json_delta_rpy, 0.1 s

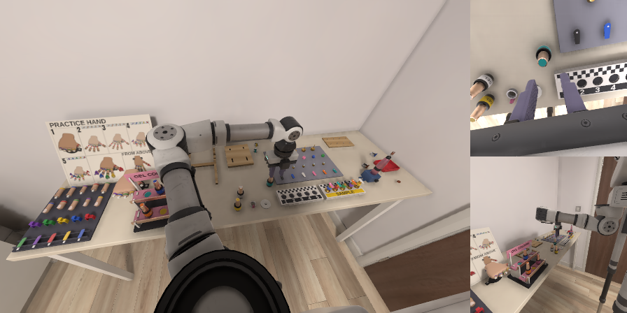R 630 -257 112, 0 0 -100, 3 -100 0, 34. Base. Head -10 45. Camera 250 -14 628, 70 -12 -71, -17 -98 0

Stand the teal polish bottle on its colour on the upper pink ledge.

{"arm": {"position": {"x": 1.1, "y": 0.4, "z": -1.0}, "rotation": {"roll": 0.0, "pitch": 0.0, "yaw": 1.3}}}
